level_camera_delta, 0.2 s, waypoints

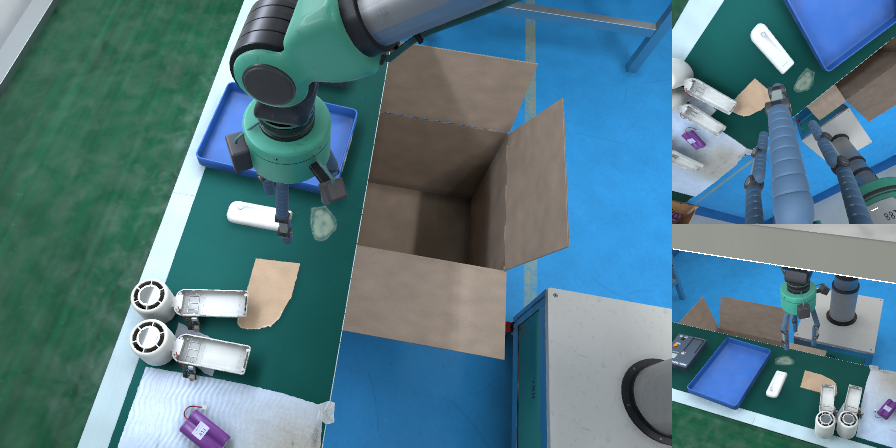R -33 665 371, 2 100 -1, 17 1 99, 84. Camera 825, 4 89 46, 100 -4 0

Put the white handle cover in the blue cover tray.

R470535536501500502500
